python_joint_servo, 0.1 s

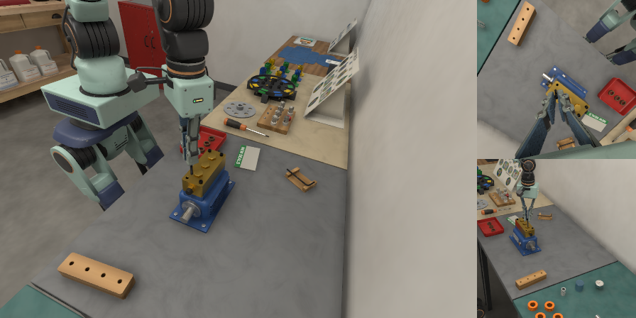R joints 25 18 2 110 0 52 -76, 435 -172 208, 0 1 -100, -80 60 0, 8. Torso joints 389. Base. Camera 651 -516 541, -22 73 -64, 92 37 10
arm.servo_j([0.431, 0.313, 0.027, 1.919, -0.001, 0.912, -1.328])
arm.gripper.move(0.008)
torso.move(0.389)
base.move(0.000, 0.000, 0.000)

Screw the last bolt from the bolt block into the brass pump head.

arm.servo_j([0.436, 0.310, 0.027, 1.929, 0.001, 0.905, -1.336])
arm.gripper.move(0.006)
